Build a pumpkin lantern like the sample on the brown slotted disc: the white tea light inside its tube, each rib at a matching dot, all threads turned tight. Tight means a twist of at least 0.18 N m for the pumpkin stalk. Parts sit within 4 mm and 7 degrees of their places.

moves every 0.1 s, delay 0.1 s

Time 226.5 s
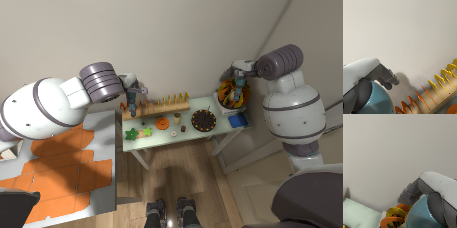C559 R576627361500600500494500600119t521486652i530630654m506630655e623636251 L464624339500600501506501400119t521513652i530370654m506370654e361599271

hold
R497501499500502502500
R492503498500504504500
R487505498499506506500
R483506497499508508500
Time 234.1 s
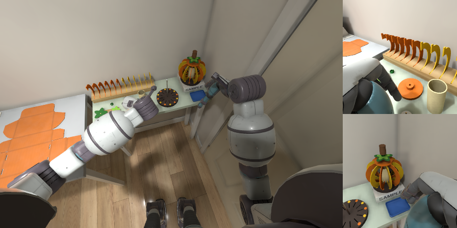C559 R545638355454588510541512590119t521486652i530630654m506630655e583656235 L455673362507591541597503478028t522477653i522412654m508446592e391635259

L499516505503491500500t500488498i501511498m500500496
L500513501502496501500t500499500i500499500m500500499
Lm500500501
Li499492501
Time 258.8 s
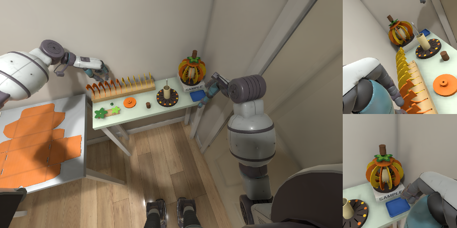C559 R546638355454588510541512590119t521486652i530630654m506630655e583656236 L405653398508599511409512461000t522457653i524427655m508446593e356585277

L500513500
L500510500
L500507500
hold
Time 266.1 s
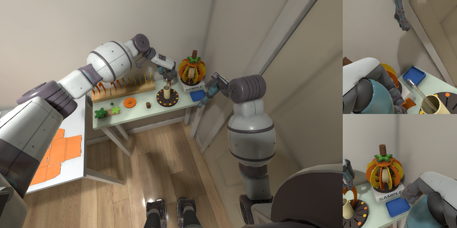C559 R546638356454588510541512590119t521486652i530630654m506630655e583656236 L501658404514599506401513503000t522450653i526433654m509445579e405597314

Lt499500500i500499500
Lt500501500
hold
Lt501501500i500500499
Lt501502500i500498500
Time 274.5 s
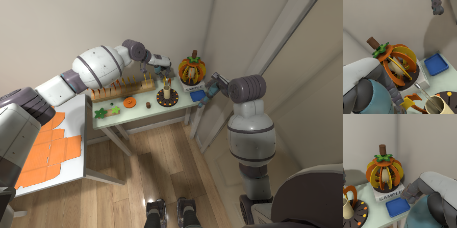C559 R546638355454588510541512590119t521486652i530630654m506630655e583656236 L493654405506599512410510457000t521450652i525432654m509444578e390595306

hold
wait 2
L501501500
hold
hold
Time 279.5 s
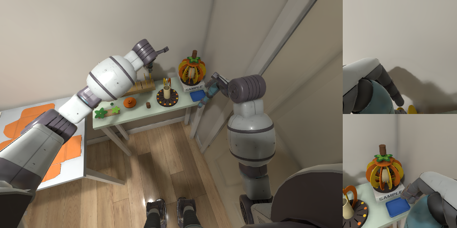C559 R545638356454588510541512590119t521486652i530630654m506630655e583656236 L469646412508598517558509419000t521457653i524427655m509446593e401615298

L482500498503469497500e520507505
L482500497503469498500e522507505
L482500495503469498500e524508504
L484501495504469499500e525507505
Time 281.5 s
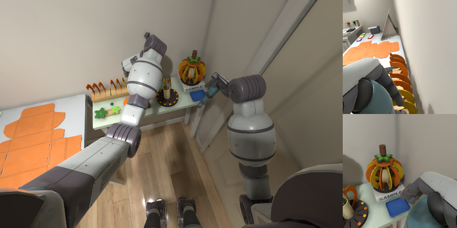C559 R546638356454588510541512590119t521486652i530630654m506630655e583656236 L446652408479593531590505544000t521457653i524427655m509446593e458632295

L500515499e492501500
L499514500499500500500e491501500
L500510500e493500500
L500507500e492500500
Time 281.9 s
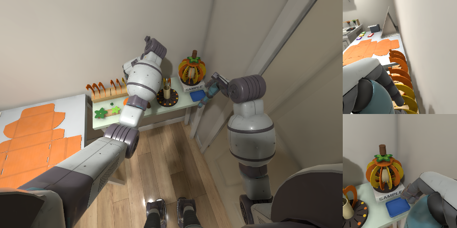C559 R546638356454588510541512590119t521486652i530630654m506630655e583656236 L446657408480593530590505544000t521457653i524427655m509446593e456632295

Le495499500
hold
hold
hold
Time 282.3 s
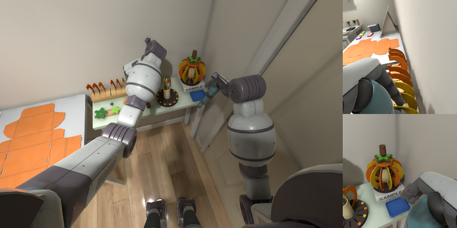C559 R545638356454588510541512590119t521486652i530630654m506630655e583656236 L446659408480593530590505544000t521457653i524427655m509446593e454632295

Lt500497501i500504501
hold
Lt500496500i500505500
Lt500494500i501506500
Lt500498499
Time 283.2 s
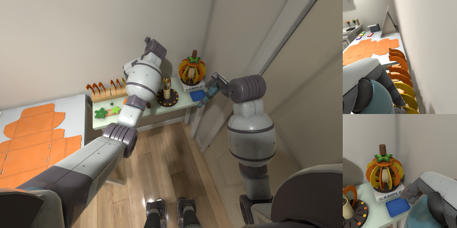C559 R546638355454588510541512590119t521486652i530630654m506630655e583656235 L446657407480593530590505544000t521452653i525434655m509446590e454632295

L500480500m500500496e517499500
L501483500m500500496e514499500
L500488500m500500496e508499500
Le504499500
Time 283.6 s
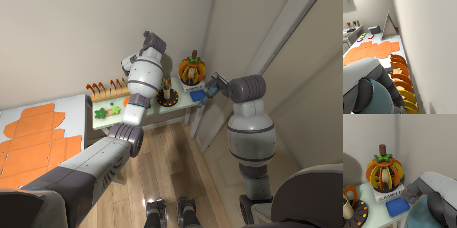C559 R545638355454588510541512590119t521486652i530630654m506630655e583656236 L446650407481594530590505544000t521451653i525434655m509446585e460632295

Lt503483494m500500496
hold
Lm500500496
hold
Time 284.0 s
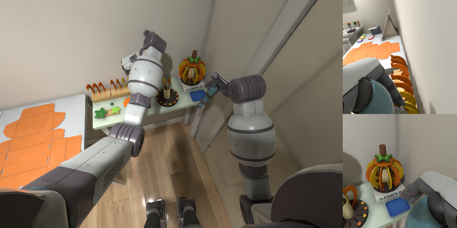C559 R546638356454588510541512590119t521486652i530630654m506630655e583656236 L446649407480593530590505544000t521451653i525434655m509446581e461631295

Lm500499498
hold
L501497498500501500500
L505488493500504500500e505506492
L510476486500509500500e511510486
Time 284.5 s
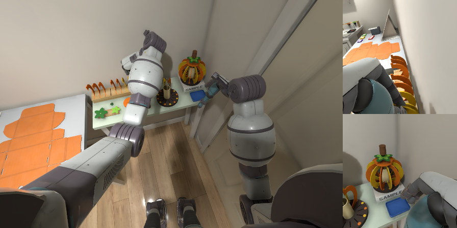C559 R545638356454588510541512590119t521486652i530630654m506630655e583656235 L446649407480593530590505543000t521451653i525434655m509445579e461632295

L518464480500514500500e515512481
L527456478499518500500e517510482
L538458484499520500500e517505489
L547465493499520500500e514500497
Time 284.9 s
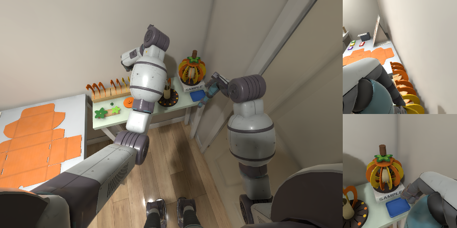C559 R546638356454588510541512590119t521486652i530630654m506630655e583656236 L454635400487594533596505526000t521451653i525434655m509445579e467636288

L554474503499520500500e508495506
L558482509498520500500e501492511
L559487511498520500500e496490515
L560489510499521500500e491488517
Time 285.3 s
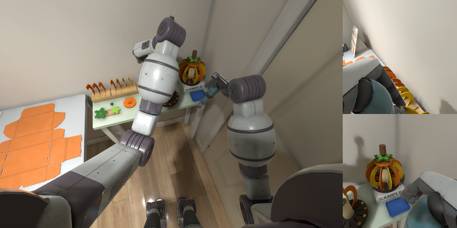C559 R545638356454588510541512590119t521486652i530630654m506630655e583656236 L475623400496594534600505497000t521451653i525434655m509445579e470635289

L560494509499521499500e484487520
L558501507499520499500e477486522
L546517503499519499500e469490517
L532532500499517498500e462495510
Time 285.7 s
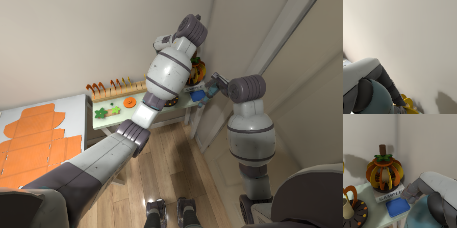C559 R545638356454588510541512590119t521486652i530630654m506630655e583656236 L501621403504595532595507469000t521451653i525434655m509445579e464629298

L514547497499513498500e462505497
L500555494499509498500t504483494m500499500e471514484
L494553493e482518478
L494543495e490515481
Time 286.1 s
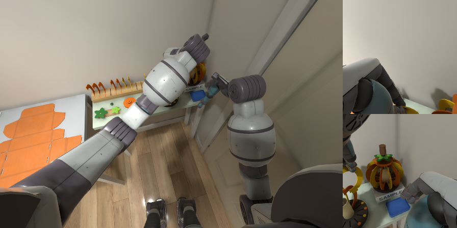C559 R546638355454588510541512590119t521486652i530630654m506630655e583656235 L509638402510595530587506451000t521451653i525434655m509445579e451630297

L496532496e494511486
L497523497
L498513499
L498507499
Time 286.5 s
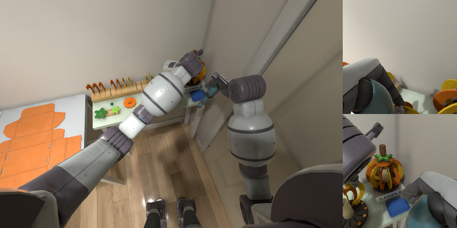C559 R545638356454588510541512590119t521486652i530630654m506630655e583656236 L508652400511595529587505450000t521451653i525434655m509444579e448635291

L499504499
L499504499
L499503500
L499502500
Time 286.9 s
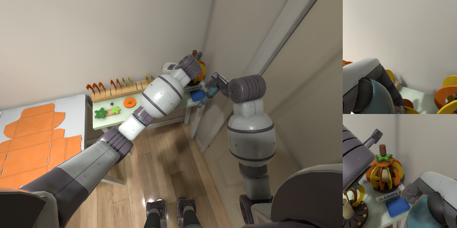C559 R545638356454588510541512590119t521486652i530630654m506630655e583656236 L507654400512595529587505450000t521451653i525434655m509444579e448636290

L500502500
hold
hold
hold
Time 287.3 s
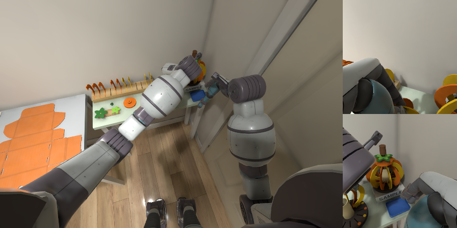C559 R545638356454588510541512590119t521486652i530630654m506630655e583656236 L507655400512595529587505450000t521451653i525434655m509444579e447637289

hold
L501500499
hold
L501501499
L500503500
L500504499
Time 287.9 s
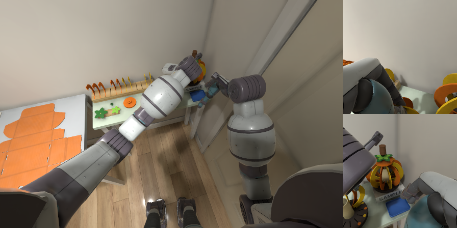C559 R545638356454588510541512590119t521486652i530630654m506630655e583656236 L507655400512595529587505450000t521451653i525434655m509444579e448637289

L499505499
L498505499501500499500
L498505498502500498500
L498504497502500498500
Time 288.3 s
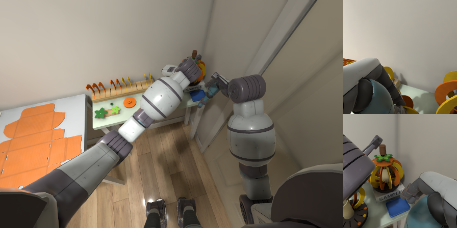C559 R545638356454588510541512590119t521486652i530630654m506630655e583656236 L507657399512595530587505450000t521451653i525434655m509444579e447637288

L498503498502500498500
L499503499t504483494i502515494
L501503499t502492498i501507498
Lt500501500i501500500
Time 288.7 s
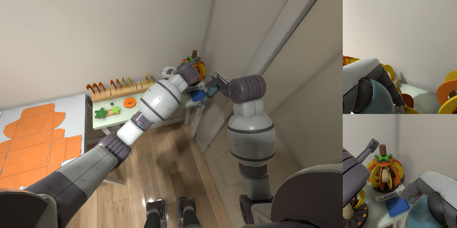C559 R546638356454588510541512590119t521486652i530630654m506630655e583656236 L506659399514594532587504450000t521451653i525434655m509444579e446639286

Li500499500
Lt500501500
Lt500501500
Lt500501500i500499500
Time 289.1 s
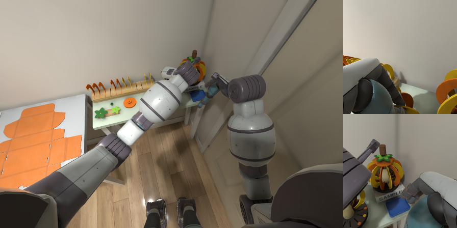C559 R545638356454588510541512590119t521486652i530630654m506630655e583656236 L507659398514594532587504450000t521453653i525432655m509444579e446639286

Lt501504500i500496500
Lt501504499i500495499
Lt500503500m500501502
Lt500501500i499497500m500500502
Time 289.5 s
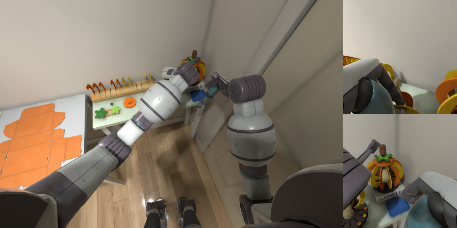C559 R545638356454588510541512590119t521486652i530630654m506630655e583656236 L507659398514594532587504450000t522457653i525429654m509444579e446639286

Lm500503505
Lt500499500m500503505
hold
Lm500500503
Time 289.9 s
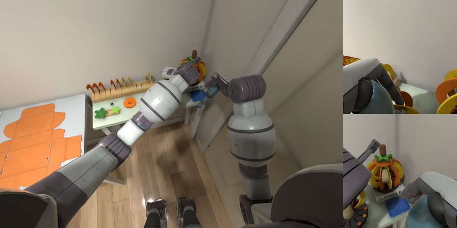C559 R545638356454588510541512590119t521486652i530630654m506630655e583656236 L507659399514594532587504450000t521457653i524427655m509447584e446639286

hold
hold
Lm500499501
Li500500501m500499501
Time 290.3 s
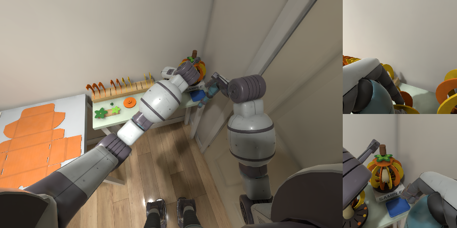C559 R545638356454588510541512590119t521486652i530630654m506630655e583656236 L507659399514594532587504450000t521457653i524427655m509447586e446639286

L499499500
L501489501m500499501
L502477503e502492511
L501465507500496500500i500500499m500500502e507487518
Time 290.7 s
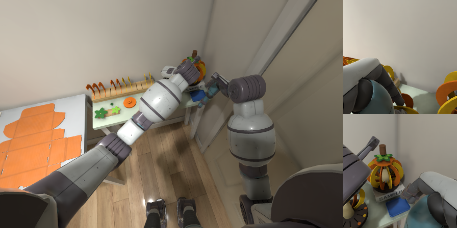C559 R546638355454588510541512590119t521486652i530630654m506630655e583656235 L507656399515593532587504450000t521457653i524427656m509446587e446639286

L496460509499492500500m500500503e511485521
L482468512500489500500m500500504e507488518
L466482514500488501500e496491511
L451496511500487501500m500500502e486496504
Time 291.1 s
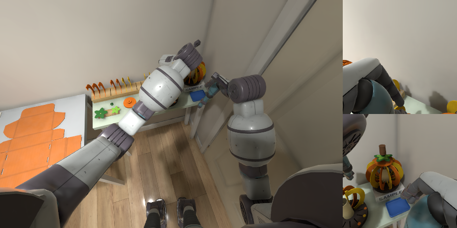C559 R545638356454588510541512590119t521486652i530630654m506630655e582656236 L502642403511593534592504461000t521457653i524427655m509446591e448634293

L442500507500486501500e481499499
L438504502500484501500e477502495
L439502498501484501500e477503494
L439500494500485501500e476502493
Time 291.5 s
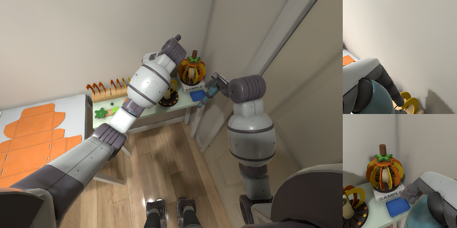C559 R546638356454588510541512590119t521486652i530630654m506630655e583656235 L478642406503593535598504481000t521457653i524427655m509446592e442633293

L439499492500485501500e476502493
L438498492500484501500e484504491
L439500491500484501500e498510487
L440501491500485501500e506512485
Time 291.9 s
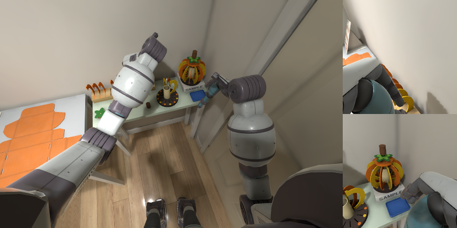C559 R546638355454588510541512590119t521486652i530630654m506630655e583656235 L452642402495593535600505503000t521457653i524427655m509446592e433634290

L441502490500485502500e506510487
L440504490500484502500e500506491
L440506491500484502500e496503494
L440509491500484502500
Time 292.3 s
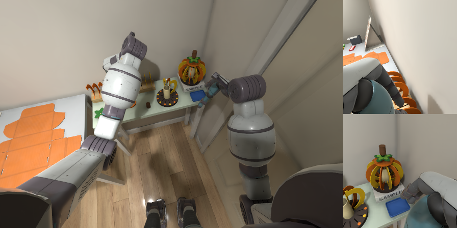C559 R545638356454588510541512590119t521486652i530630654m506630655e583656236 L426643398487593533597505525000t521457653i524427655m509446592e433638285

L443510492500485502500
L450512493500487501500
L459512494500489501500
L473513496500492501500
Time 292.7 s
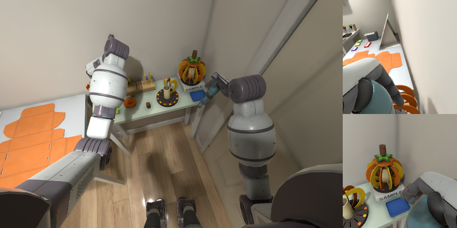C559 R546638356454588510541512590119t521486652i530630654m506630655e583656236 L403647395479593530590506544000t521457653i524427655m509446592e429638283

L485514498500495501500
L495510499
hold
hold
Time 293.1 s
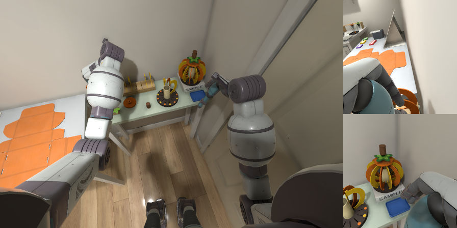C559 R545638355454588510541512590119t521486652i530630654m506630655e583656235 L397652394477593528587507549000t521457653i524427655m509446592e428638283

hold
hold
L500506500
L499511500
L499515500
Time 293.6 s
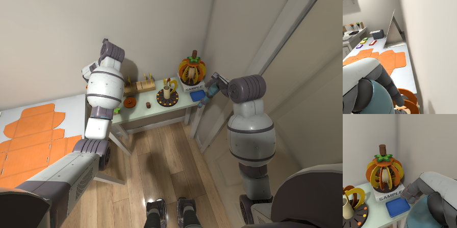C559 R545638356454588510541512590119t521486652i530630654m506630655e583656236 L397653394477593528587507549000t521457653i524427655m509446592e428639283

L500513500501500500500e498502495
L501511500e498502496
L500507500
hold
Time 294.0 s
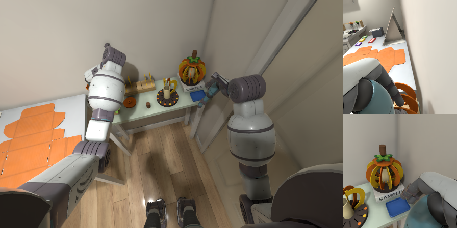C559 R546638356454588510541512590119t521486652i530630654m506630655e583656236 L397658394476593529587507549000t521457653i524427655m509446592e428640281

hold
Lt500499500
Lt500496500i500504500
hold
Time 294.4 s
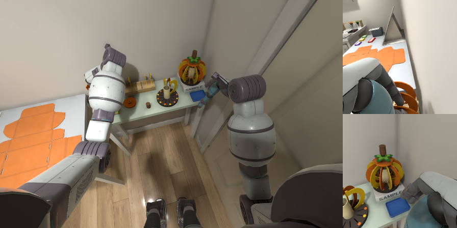C559 R545638356454588510541512590119t521486652i530630654m506630655e583656236 L397659394477593529587506549000t521457653i524427655m509446592e428640281

Lt500496500
Lt500496500i501504500
Lt500496500i501504500
Lt500500499i500501500
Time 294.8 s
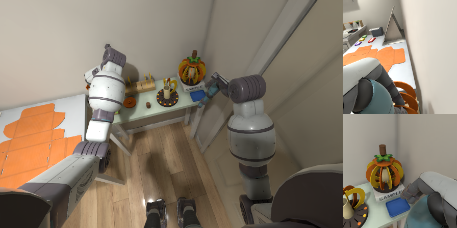C559 R545638355454588510541512590119t521486652i530630654m506630655e583656236 L397659394477593529587506549000t521452653i524431655m509446592e428640281

Lt501494498i501506498m500500499
Lt501488495i502512495m500500496
Lt502483494i503516493
L500499500m500500496
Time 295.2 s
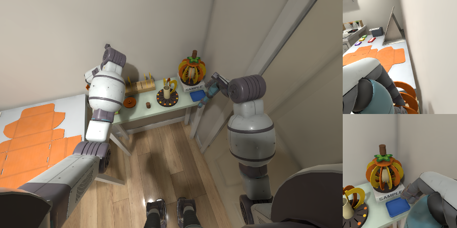C559 R546638355454588510541512590119t521486652i530630654m506630655e583656236 L397659394477593529587506549000t522451652i525433654m509446590e428640281

L500494500m500500496
L500488500m500500496
L500481500m500500496
L500479500m500500496
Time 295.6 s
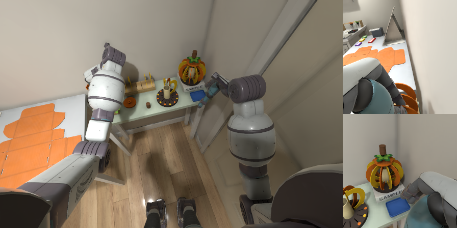C559 R545638355454588510541512590119t521486652i530630654m506630655e583656236 L397656394477593529587506549000t522450652i526433654m509446586e428639281

L500483500
L499489500m500500496
L499495500
hold
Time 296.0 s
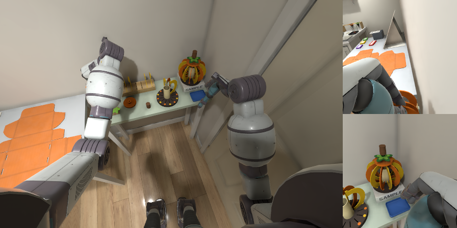C559 R545638356454588510541512590119t521486652i530630654m506630655e583656236 L397650394477593529587506549000t521450652i526433654m509446581e428638283

Lm500499499
hold
L501500497500501500500
L504500487500504500500
L510500475500507500500
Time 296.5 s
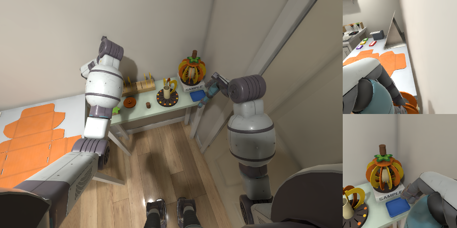C559 R545638355454588510541512590119t521486652i530630654m506630655e583656235 L397649393477593529587506549000t521450652i526433654m509445579e427638283

L525499467499512500500
L541496466499517500500
L553494473499520500500e502516467
L559494480499520499500e504511476
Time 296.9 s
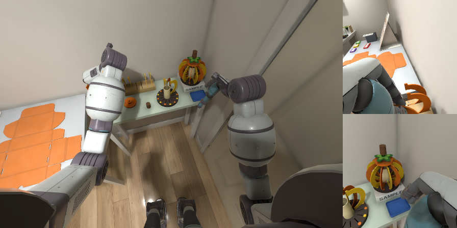C559 R546638356454588510541512590119t521486652i530630654m506630655e583656236 L410648380483593533595507530000t521450652i526433654m509445579e427647266

L561494487499520499500e506508484
L562494490499520499500e508506489
L562493493499521499500
L563492495499521499500t503484495
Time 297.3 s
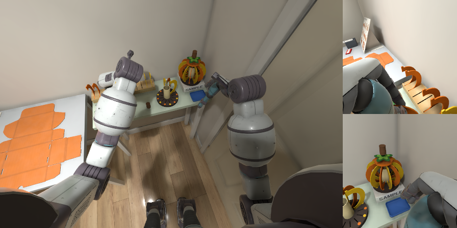C559 R545638355454588510541512590119t521486652i530630654m506630655e583656235 L432646375492593535600507506000t521450652i526433654m509445579e428649261

L563494497499520499500e512502500
L563495499499520499500e512501504
L562495501499521499500e513500506
L563496503499521500500e515499508
